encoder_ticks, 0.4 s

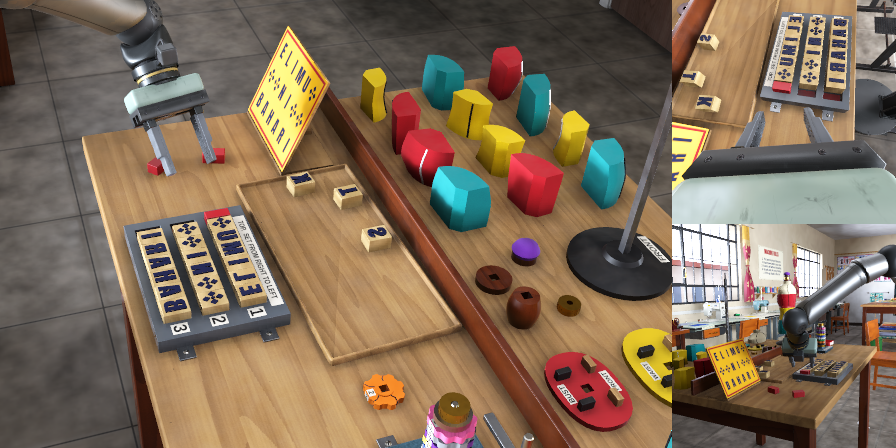R joints -57 52 -14 74 -24 80 131, 497 333 860, 17 -66 -74, -97 -25 0, 56. Torso joints 447. Base. Camera 277 -789 1643, 30 73 -62, 94 -34 5
1397,2645,1884,2890,1770,2956,3543,56,447,0,0,2048

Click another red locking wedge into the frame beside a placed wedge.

1310,2663,1907,2864,1699,2912,3486,56,447,0,0,2048
